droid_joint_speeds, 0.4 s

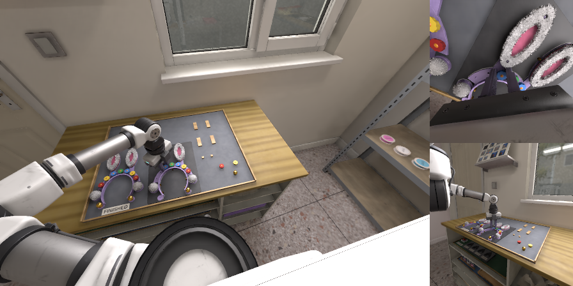R joints -71 98 101 119 88 76 84, 651 96 27, 0 0 -100, 75 -66 0, 20. Torso joints 608. Base. Camera 243 -21 597, 63 -17 -75, -26 -96 0

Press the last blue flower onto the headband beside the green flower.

[-0.03, 0.05, -0.06, 0.02, -0.06, 0.03, 0.01, 1.00, 0.000, 0.000, 0.000, 0.000]
